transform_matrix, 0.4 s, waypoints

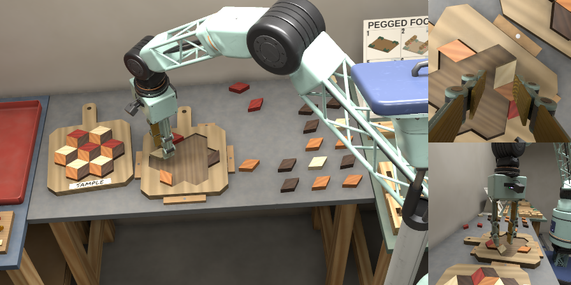R 586 722 871, 0 0 -100, 87 49 0, 46. Base. Camera -634 521 2285, 65 3 -76, -3 -100 -6
matrix: -0.488 0.873 0.003 0.586 0.873 0.488 0.001 0.722 -0.001 0.003 -1.000 0.871; gripper: 0.046
base: 0.000 0.000 0.000

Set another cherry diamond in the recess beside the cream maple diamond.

matrix: -0.336 0.942 -0.002 0.592 0.942 0.336 -0.001 0.566 0.000 -0.002 -1.000 0.879
